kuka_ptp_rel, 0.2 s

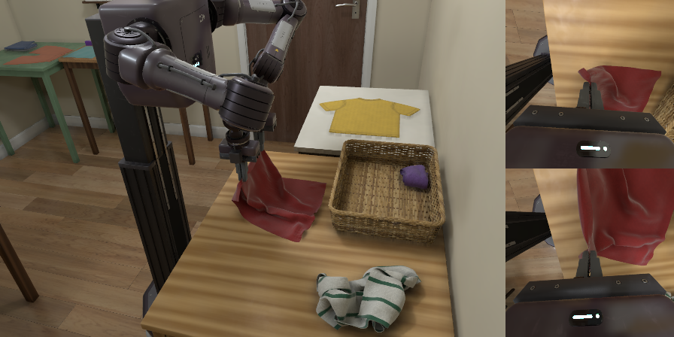R joints 78 15 -115 123 -71 -25 106, 233 -28 126, 0 3 -100, 100 0 0, 2. L joints 75 47 -116 135 -67 -33 -97, 233 151 126, 0 -3 -100, 100 0 0, 2. Torso joints 816. Base. Camera 621 -984 820, -29 79 -54, 95 30 -8

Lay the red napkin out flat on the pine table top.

R: PTP_REL {A1 -2.36, A2 1.56, A3 -2.61, A4 -0.94, A5 3.52, A6 -3.78, A7 -3.49}
R: GRIP(0.0)
L: PTP_REL {A1 -3.26, A2 -0.01, A3 -1.46, A4 -2.26, A5 4.72, A6 -3.18, A7 -4.19}
L: GRIP(0.0)
